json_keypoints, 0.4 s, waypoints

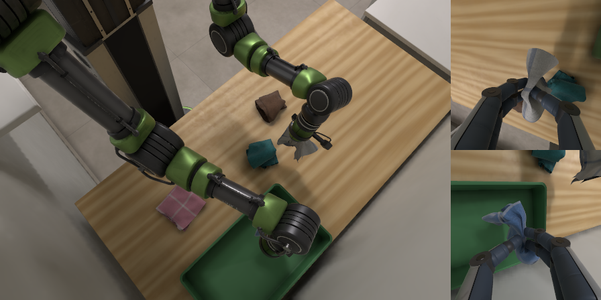R 614 -96 962, 3 40 -92, 7 92 40, 1, tips 0 -14 145, 12 4 147, -12 5 147. L 497 167 976, 5 34 -94, -14 -93 -34, 0, tips 0 11 144, 12 -3 146, -12 -3 147. Base. Camera 526 -238 1750, -21 25 -94, 75 66 1
{"right": {"points": [610.2, -143.7, 1072.4, 613.3, -106.0, 958.0, 614.8, -86.5, 966.5], "thumb": [0.0, -14.1, 144.7], "index": [11.5, 4.1, 146.8], "middle": [-11.5, 4.5, 147.4]}, "left": {"points": [490.6, 125.8, 1088.6, 495.2, 157.3, 972.5, 497.9, 175.9, 979.4], "thumb": [0.0, 11.1, 144.3], "index": [11.5, -2.7, 146.0], "middle": [-11.5, -2.7, 146.9]}, "base": [0.0, 0.0, 0.000]}

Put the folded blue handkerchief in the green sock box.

{"right": {"points": [608.7, -161.9, 989.1, 613.7, -111.0, 880.1, 615.2, -93.7, 890.1], "thumb": [0.0, 10.7, 132.6], "index": [11.5, -15.3, 136.2], "middle": [-11.5, -16.9, 135.3]}, "left": {"points": [490.5, 126.1, 1088.6, 495.1, 157.7, 972.4, 497.8, 176.2, 979.3], "thumb": [0.0, -12.1, 131.9], "index": [11.5, 15.0, 135.6], "middle": [-11.5, 17.1, 135.8]}, "base": [-0.1, 0.1, 0.000]}
